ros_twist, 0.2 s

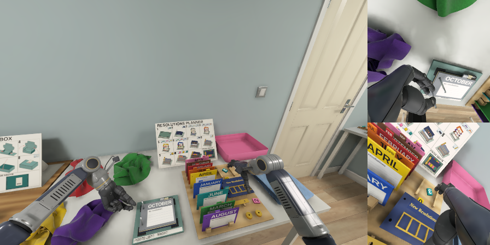R 523 -396 75, 0 0 -100, 100 0 0, 96, tips 15 -36 106, 21 130 107, 4 130 108, -12 131 105, -30 123 86. L 496 126 87, -50 -82 -29, -15 -24 96, 10, tips 14 -33 124, 23 -58 125, 6 -59 125, -10 -42 56, -22 -42 51. Base. Head -12 24. Camera 125 -20 615, 89 -19 -41, -21 -98 0

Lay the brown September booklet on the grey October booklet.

right_twist: {linear: {x: 0.000, y: 0.000, z: 0.000}, angular: {x: 0.00, y: 0.00, z: 0.00}}
right_gripper: {position: 0.096}
right_thumb: {thumb_x: 0.000, thumb_y: 0.000, thumb_z: 0.000}
right_index: {index_x: 0.000, index_y: 0.000, index_z: 0.000}
right_middle: {middle_x: 0.000, middle_y: 0.000, middle_z: 0.000}
right_ring: {ring_x: 0.000, ring_y: 0.000, ring_z: 0.000}
right_little: {little_x: 0.000, little_y: 0.000, little_z: 0.000}
left_twist: {linear: {x: 0.044, y: -0.020, z: 0.161}, angular: {x: -0.16, y: -0.92, z: -0.15}}
left_gripper: {position: 0.011}
left_thumb: {thumb_x: 0.000, thumb_y: 0.000, thumb_z: 0.000}
left_index: {index_x: 0.000, index_y: 0.000, index_z: 0.000}
left_middle: {middle_x: 0.000, middle_y: 0.000, middle_z: 0.000}
left_ring: {ring_x: 0.000, ring_y: 0.000, ring_z: 0.015}
left_little: {little_x: -0.004, little_y: 0.007, little_z: 0.018}
cmd_vel: {linear: {x: 0.000, y: 0.000}, angular: {z: 0.00}}
head: {pan: 0.00, tilt: 0.00}
